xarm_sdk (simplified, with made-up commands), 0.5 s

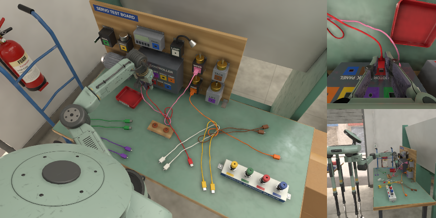R 777 251 87, 21 1 -98, -1 100 1, 17. Base. Camera 144 -228 1008, 48 30 -83, 45 -89 -6
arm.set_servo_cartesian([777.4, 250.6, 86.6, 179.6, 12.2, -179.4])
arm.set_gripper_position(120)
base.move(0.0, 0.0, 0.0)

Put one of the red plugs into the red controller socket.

arm.set_servo_cartesian([800.6, 250.6, 86.6, 179.5, 12.4, -179.4])
arm.set_gripper_position(0)
base.move(-0.3, 0.0, 0.0)
